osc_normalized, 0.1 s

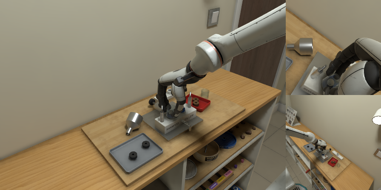R 556 38 98, 2 0 -100, 100 0 2, 28, tips 22 41 176, 33 89 178, 9 92 177, -14 60 82, -31 58 74. Base. Camera 63 507 577, 70 -49 -52, -59 -81 -4

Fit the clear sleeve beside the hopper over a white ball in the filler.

[0.000, 0.000, 0.000, 0.000, 0.000, 0.000, 0.81, 0.000, 0.000, 0.000, 0.000, 0.000, 0.000, 0.000, 0.000, 0.000, 0.000, 0.000, 0.000, 0.000, 0.000, 0.000, 0.000, 0.000, 0.000]
